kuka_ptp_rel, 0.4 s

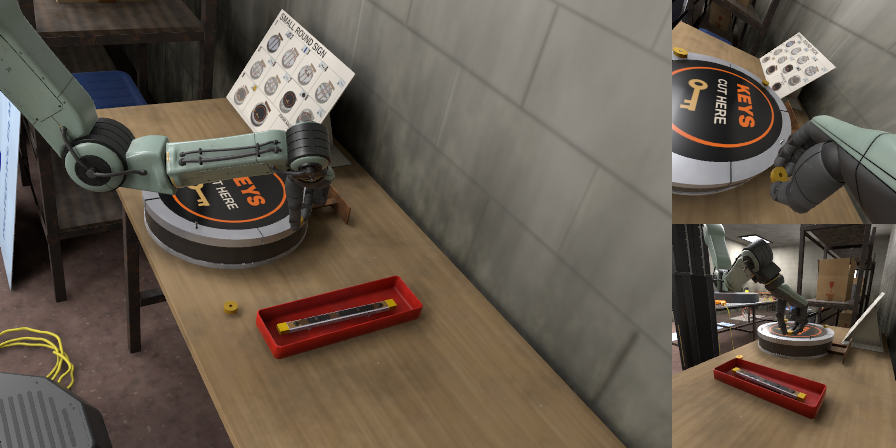R joints 29 30 77 36 -97 -70, 648 -175 127, 0 -1 -100, 66 75 -1, 18, tips 19 36 149, 31 74 150, 8 72 150, -13 52 68. Torso joints 708. Base. Camera 76 -1087 908, 48 65 -59, 86 -49 16

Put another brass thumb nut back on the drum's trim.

PTP_REL {A1 -7.65, A2 6.60, A3 -10.36, A4 0.43, A5 0.75, A6 -5.27}
GRIP(3.4)
